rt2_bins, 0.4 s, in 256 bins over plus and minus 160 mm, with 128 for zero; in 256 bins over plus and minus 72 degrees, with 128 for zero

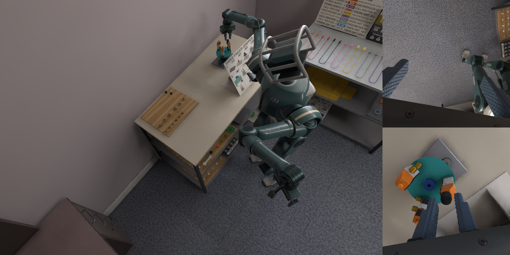R 1 -785 217, 0 0 -100, -100 0 0, 26. L 314 475 459, 0 0 -100, 0 -100 0, 110. Base. Camera 632 667 1548, -5 -52 -85, -93 34 -15

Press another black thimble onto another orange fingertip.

0 128 128 156 128 128 128 196 128 128 128 128 128 128 0 128 128 128
